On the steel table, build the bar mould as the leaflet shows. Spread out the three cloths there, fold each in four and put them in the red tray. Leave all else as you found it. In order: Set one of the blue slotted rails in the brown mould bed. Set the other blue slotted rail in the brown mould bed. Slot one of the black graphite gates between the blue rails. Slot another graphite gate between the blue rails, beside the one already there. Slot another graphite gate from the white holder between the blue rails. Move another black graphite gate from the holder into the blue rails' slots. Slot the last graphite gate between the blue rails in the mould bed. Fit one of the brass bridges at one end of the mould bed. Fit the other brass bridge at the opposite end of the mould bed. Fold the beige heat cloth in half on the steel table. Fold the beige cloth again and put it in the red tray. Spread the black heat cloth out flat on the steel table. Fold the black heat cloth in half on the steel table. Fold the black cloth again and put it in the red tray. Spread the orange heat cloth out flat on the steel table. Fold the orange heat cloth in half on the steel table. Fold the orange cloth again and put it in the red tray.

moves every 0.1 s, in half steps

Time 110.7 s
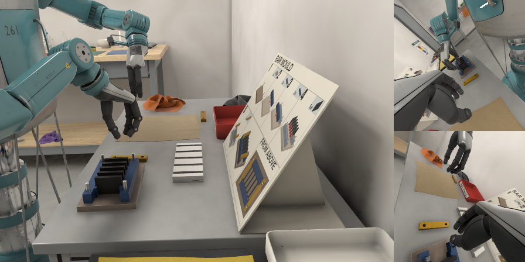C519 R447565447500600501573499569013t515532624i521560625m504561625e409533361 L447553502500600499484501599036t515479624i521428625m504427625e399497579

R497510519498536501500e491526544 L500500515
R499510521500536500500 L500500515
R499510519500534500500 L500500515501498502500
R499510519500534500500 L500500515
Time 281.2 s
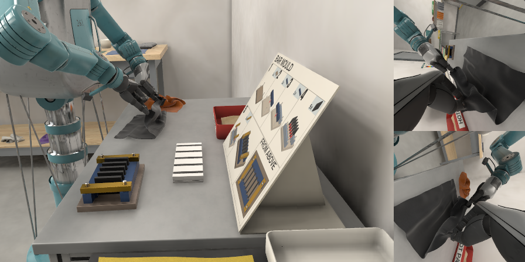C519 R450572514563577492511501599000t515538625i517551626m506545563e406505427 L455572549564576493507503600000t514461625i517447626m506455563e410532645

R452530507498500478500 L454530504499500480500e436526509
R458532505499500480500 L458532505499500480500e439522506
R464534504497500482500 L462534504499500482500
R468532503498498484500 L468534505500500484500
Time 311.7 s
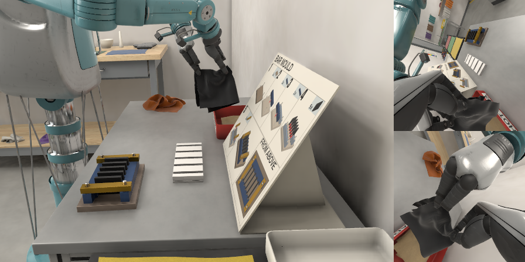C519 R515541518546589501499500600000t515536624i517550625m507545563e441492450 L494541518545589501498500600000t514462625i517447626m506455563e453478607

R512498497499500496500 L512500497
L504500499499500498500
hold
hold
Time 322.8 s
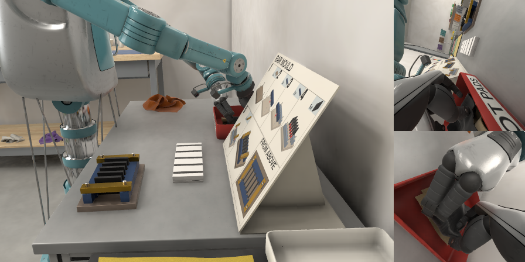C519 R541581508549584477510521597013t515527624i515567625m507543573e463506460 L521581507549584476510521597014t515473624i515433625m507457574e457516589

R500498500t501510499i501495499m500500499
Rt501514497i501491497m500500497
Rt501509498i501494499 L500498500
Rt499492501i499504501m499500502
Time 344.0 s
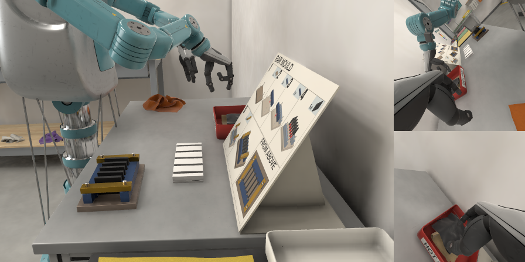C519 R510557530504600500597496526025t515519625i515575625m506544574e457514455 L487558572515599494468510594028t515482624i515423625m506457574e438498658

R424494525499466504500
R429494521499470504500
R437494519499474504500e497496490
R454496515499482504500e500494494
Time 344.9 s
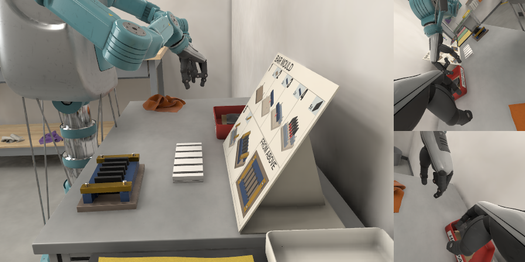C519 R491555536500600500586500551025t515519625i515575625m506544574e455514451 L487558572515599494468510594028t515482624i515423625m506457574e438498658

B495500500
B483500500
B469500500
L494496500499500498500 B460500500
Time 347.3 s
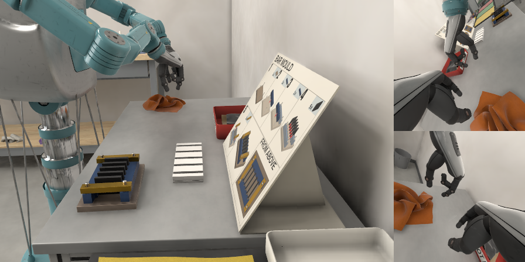C519 R470562556500600500584500554016t515525624i516569625m506543574e438519471 L469562589505600499428504570021t515479624i515428625m506457574e408498664

R495520549e502502545 L505512542500466506500
R496524547500498500500 L505518540500466506500
R496530545 L506522536499468504500
R497534540502498499500 L505532532501468504500
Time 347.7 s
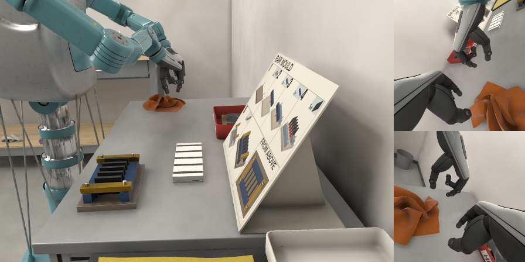C519 R469567566499600500584501555016t515525624i516569625m506543574e438521480 L470566597501600499414501550022t515479624i515428625m506457574e405499665

R498534538502498499500 L506538529501466502500
R497532536 L506538523500468500500
R497528534500498500500 L505536519500472500500
R498520523 L506526513502480499500
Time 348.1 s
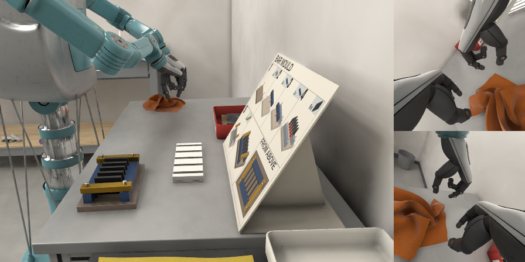C519 R469574574499600500583501556016t515525624i516569625m506543574e435523488 L471574603500600499404500529022t515479624i515428625m506457574e403504664

R500512515 L505518509502488499500
R500506506
L500502500
L500500500500500500500
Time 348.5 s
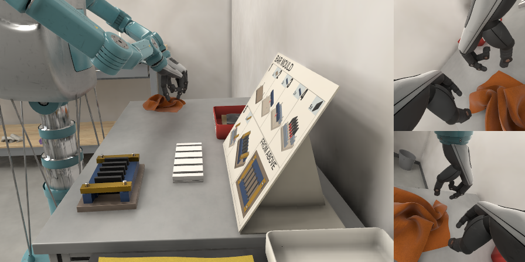C519 R468576576500600500583500556016t515525624i516569625m506543574e435523490 L471576604500600500403500524022t515479624i515428625m506457574e403505663

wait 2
R500504500 L499504498500498500500t500499500i500501500
R498508501 L499508498500496500500t501493499i501506499m500500499
R497514503499502498500 L501514496500490500500t500498500i500502500m499500500
R497520503499504498500 L501520496500488500500t500496499i500504499m500500499
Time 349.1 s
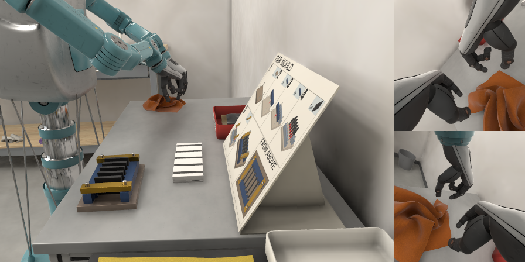C519 R468578576500600500583500556016t515525624i516569625m506543574e434524491 L471577603500600500402500520016t515475624i516431625m506457574e403507662

R497524503 L500524494500488500500t501489498i501511498m500500497
R497526503500504500500 L500526494500488500500t500500501i500501500m500500501
R499526502 L501526496500492500500t500495499i500505499m500500499e506514490
R501522502 L501524498500496500500t499506501i499494501m500500502
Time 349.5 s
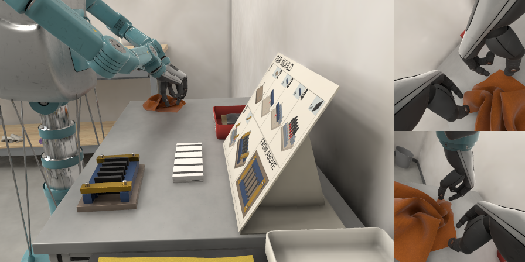C519 R468583577500600500585500553016t515525624i516569625m506543574e432526492 L472583602500600500401500513010t516471624i516435624m506457573e404511660

R500518500 L500518500i499495501
R500516500 L500516500
R500512500 L500512500t500503501
R500508500 L500508500
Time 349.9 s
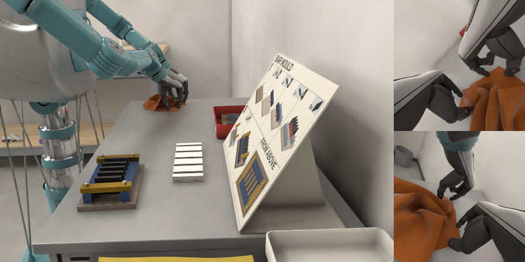C519 R468586577500600500585500553016t515525624i516569625m506543574e431527493 L472586602500600500401500512016t515475624i515431625m506457574e404512659

hold
hold
hold
R500500500 L500502500
R500504500
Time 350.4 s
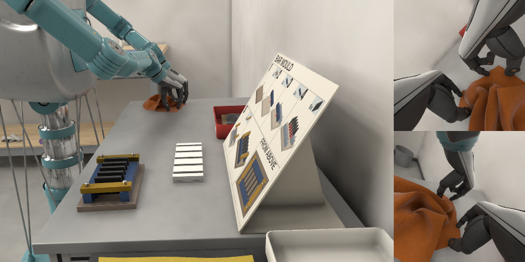C519 R468587577500600500585500553016t515525624i516569625m506543574e431527493 L472587602500600500401500512017t515476625i515431625m506457574e404513659

R500506500 L500504500
R500508500
R500510500 L500504500
Ri499501500
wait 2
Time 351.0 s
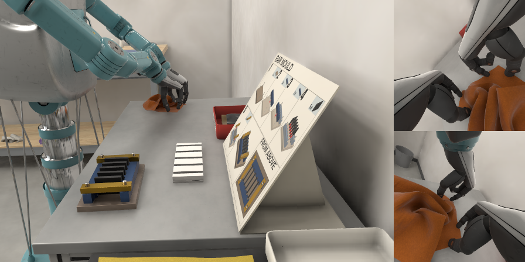C519 R468587577500600500584500553017t514524624i515569625m506543574e430527493 L472587602500600500401500512017t515476625i515431625m506457574e404513658

R499508498t501505500i500496500 L498504501t500494500i500504501
L498506501i500504500
Ri500495500 Lt500494500i500505500
R499506498t500504500i500495500 Lt500495500i500507500
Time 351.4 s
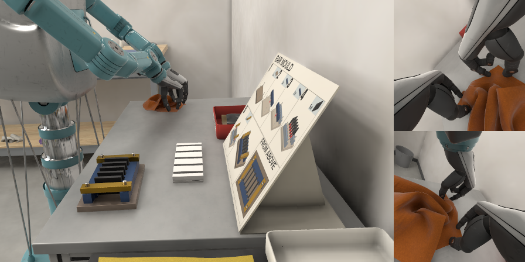C519 R468587577500600500584500553011t515528624i515565625m506543574e430527493 L472587602500600500401500512010t515470625i515434626m506457574e404513658

Ri500495500 Lt500495500
Rt501504500i501495500 Lt500495500i501506500
R499508498i501495500 Lt500495500i501507500
Rt501504500i501495500 Lt500495500i501507500
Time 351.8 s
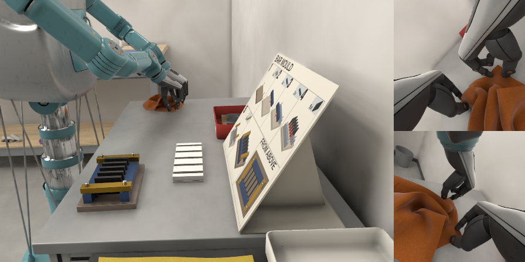C519 R468587577501600500584499553005t515531624i516560626m506543574e430527493 L472587602500600500401501512002t515465625i516440626m506457574e404513658

Rt500504500i500495500 Lt500495500i501507500
Rt500504500i500495500 Lt500495500i501508499
Rt500504500i501494500 Lt500494499i501508498
Rt500504500i501494499 Lt500493500i501508498
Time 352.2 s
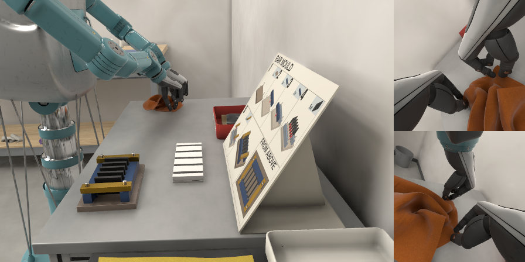C519 R468587577501600500584499553000t515536624i516554626m506543574e430527493 L472587602500600500401500512000t515461625i516446626m506457574e404513658

Rt500504500i501493498 Lt500494499i501504499
Rt500504500i501494498 Lt501486495i503516495m500500499
R501506498t500505500i500497499 Lt503474488i506529487m500500497
Rt500505500 L501506502t504465482i507537480
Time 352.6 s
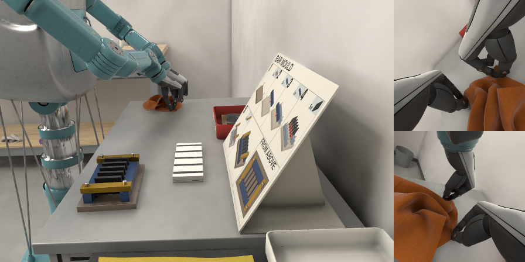C519 R467587577500600500584500553000t515539625i517549625m506543574e430527493 L472587602500600500401500512000t515460625i516446626m506457572e404513659

Rt500506500 Lt504465482m500500497
R501508498t500507500 L499506502m500500497
Rt500508499 L499506502500498500500m500500497
Rt501510496i501494498 Lm500500497
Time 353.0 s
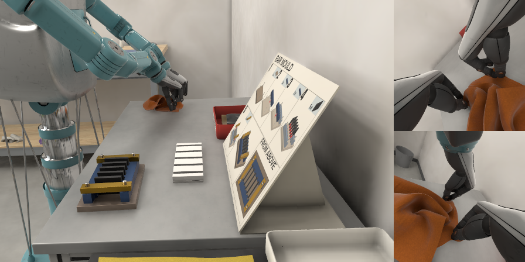C519 R467587577500600500584500554000t514541626i517552625m506543574e430527493 L472587602500600499401500511000t515460625i516446626m506457569e404513658

Rt503523491i504481492m500500497 Lm500500497
R501508498t504533484i506470484 L498508501m500500497
Rt505535483i507467482m500500497 Lm500500497
Rm500500497 Lm500500497
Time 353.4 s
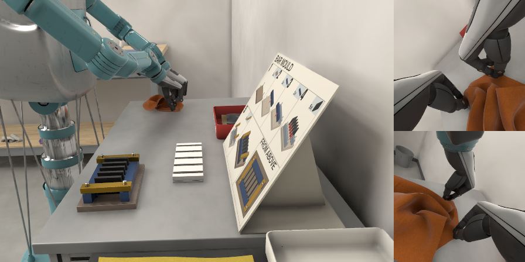C519 R467587577500600500585500553000t511544624i517550625m506543571e430527493 L472587602501600499401501511000t515460625i516447626m506457565e404513658

Rm500500497 L499506502m500499498
R501506498m500500497
R502506499t511529486m500500497 Lm500499499
Ri504481487m500500497
Rm500500497
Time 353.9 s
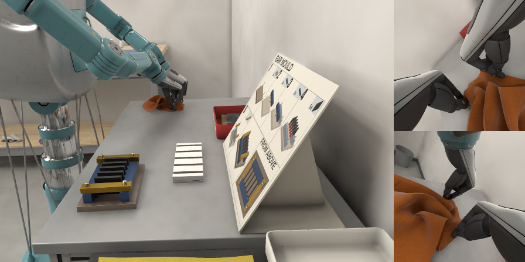C519 R468588577500600500585500553000t508553621i519537620m506547568e430527493 L472587602500600499401500511000t515460625i516447626m506455563e404513659

Rm500500497
Ri504482488m500500497
Rm500500497
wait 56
R501500498
R501496498
R502488499
R501480502
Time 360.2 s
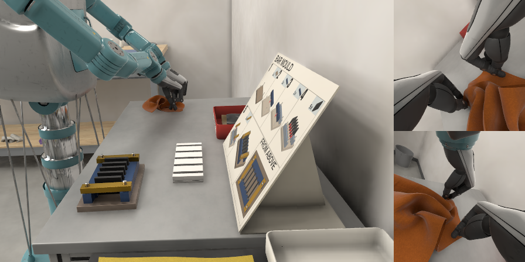C519 R468587577500600500585500553000t508553621i519537620m506548567e430527493 L472587602500600499401500511000t515460625i516446626m506455563e404513659

R500474500 L498504501502502501500
R499474498e517484493
R502474499e521480494 L500502500
R502478499t507489503i498514506m500496500e519482495
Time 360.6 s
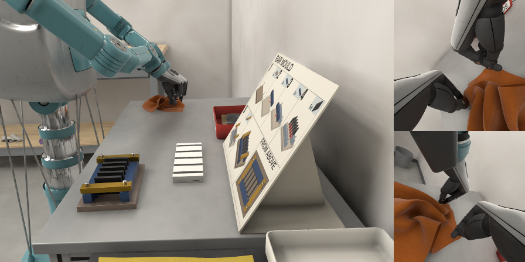C519 R468581577500600500585500553000t508553621i519537620m506548567e433524492 L472587602500600500401500512000t515460625i516446626m506455563e404513658

R500484500501502502500m500496503e512488497
R500490500i499512504m500496504
R500496500500500500500t506492503m500499505
R500498500i500509503
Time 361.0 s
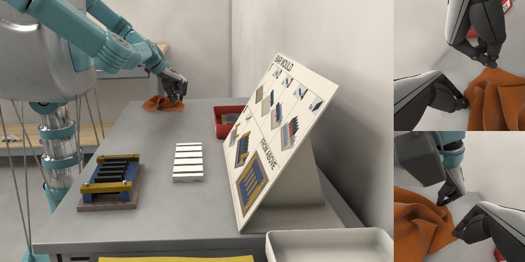C519 R468579577500600500585500553000t508548622i519543623m506544572e435523491 L472587602500600500401500512000t515460625i516446626m506455563e404513658

Rt506494502m500500503
hold
Rt505494502i500509503
hold
Rt504495502
Ri501508503
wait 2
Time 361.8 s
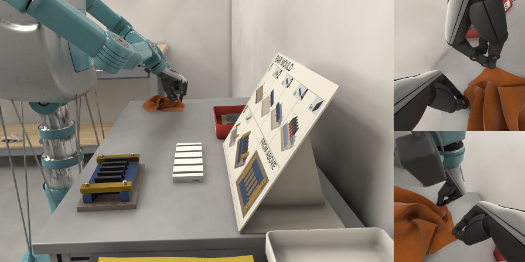C519 R468579577500600500585500553000t509546622i520546624m506543574e435523491 L472587602500600500401500512000t515460625i516446626m506455563e404513658

hold
Rt503497501i501504502
Rt503498500i501502501m500500499
Rt503500500i501500500m500500497
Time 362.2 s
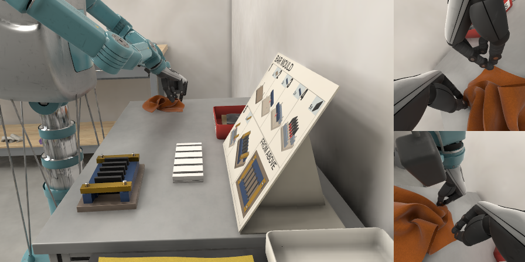C519 R468579577500600500585500553000t510544622i521549625m506543573e435523491 L472587602500600500401500512000t515460625i516446626m506455563e404513658

Rt502500500
Rt502494501i500505501m500500499 L501500502501504502500
R502500499500502500500t501482502i498517503m500500502 L501500502501508502500
R501500498500506500500t502475501i498525501m500500503 L501498502500516500500
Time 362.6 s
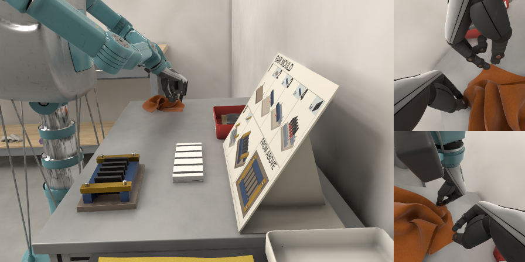C519 R468579577500600500585500552002t511534624i520559627m506543573e435523491 L472587602499600501401499516000t515460625i516446626m506455563e404512659

R499502498500508500500i497521500 L499496502500524500500
R500502500500508500500t502489500i498511499 L501494504498532501500
R500502500500508500500i498504499 L501494504498534501500
R501502498500512500500i498500499 L501494504500534500500
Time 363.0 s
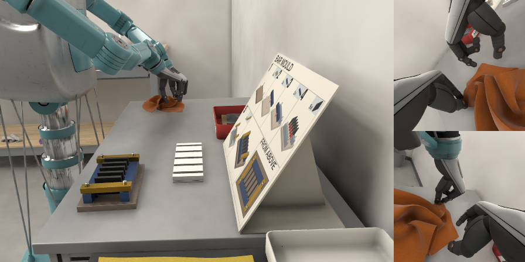C519 R468579576500600500588500547024t513519624i517574626m506543574e434523492 L472586603499600500408499538000t515460625i516447626m506455563e405508661

R500502500500516500500t501500500 L499494502500536500500
R500504500500520500500 L499494502498536501500
R501504502500522500500 L501494504498534501500
R500506500500524500500t501501501i499500500 L501494504500534500500
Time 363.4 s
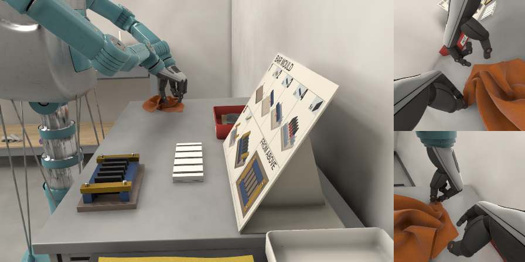C519 R468580576500600500594500533024t514519624i516574626m506543574e432525495 L472584604499600500420500560000t515460625i516447626m506455563e407502663

R500506500500526500500i499499500 L501494504500532500500
R500506500500526500500 L501496502500524500500
R501508502500524500500e496494524 L501496502500518500500e516480500
R501508502499522498500e504488522
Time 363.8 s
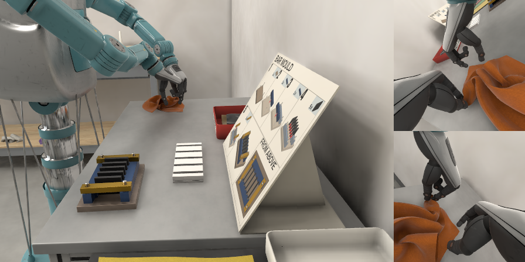C519 R468581576500600500599500515023t514520625i515573626m506543574e430525500 L472583604500600500431500573000t516460625i516447626m506455563e411498663

R502508499499518498500t501500500e503490520 L500498500500506500500
R500510500500512500500
R500510500500506500500 L500498500500502500500
R500512500 L500500500500502500500
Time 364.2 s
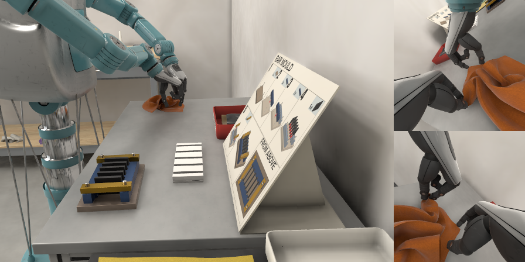C519 R468583576500600500600499507023t515520625i515573626m506543574e430524503 L472583604500600500433500574000t516460625i516447626m506455563e411497663

R500514500
R500514500 L500500500500502500500
R500512500
R500508500
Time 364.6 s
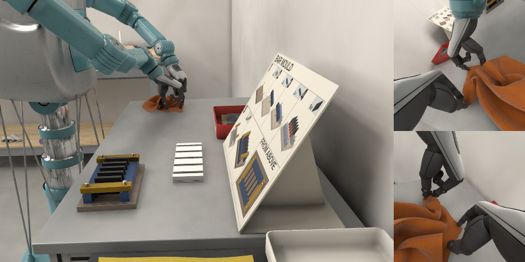C519 R468586577500600500600500507023t515520625i515573626m506543574e429525503 L472583604500600500433500575000t516460625i516447626m506455563e412497663

R500506500 L498500501500502500500
hold
hold
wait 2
R500504500
